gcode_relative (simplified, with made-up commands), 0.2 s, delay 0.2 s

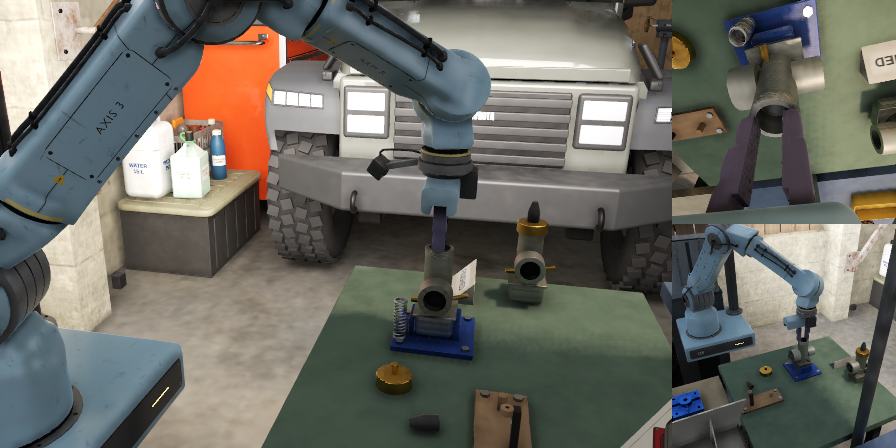R 539 280 998, -1 0 -100, 0 100 0, 19. Camera 583 -531 1300, -21 92 -34, 97 23 0

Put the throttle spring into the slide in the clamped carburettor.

G91 G1 X-4.7 Y-2.0 Z9.8 A0.0 B0.0 C7.0 S32.1
